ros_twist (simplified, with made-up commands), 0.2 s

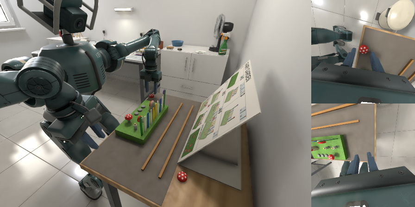R 400 -262 129, 10 25 -96, 15 -96 -24, 24. L 321 217 40, 0 0 -100, 100 1 0, 43. Base. Camera 671 -448 432, -37 76 -54, 90 44 0

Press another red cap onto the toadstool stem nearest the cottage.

right_twist: {linear: {x: 0.000, y: 0.000, z: 0.000}, angular: {x: 0.00, y: 0.00, z: 0.00}}
right_gripper: {position: 0.024}
left_twist: {linear: {x: 0.004, y: -0.002, z: -0.074}, angular: {x: 0.00, y: 0.00, z: 0.00}}
left_gripper: {position: 0.043}
cmd_vel: {linear: {x: 0.000, y: 0.000}, angular: {z: 0.00}}
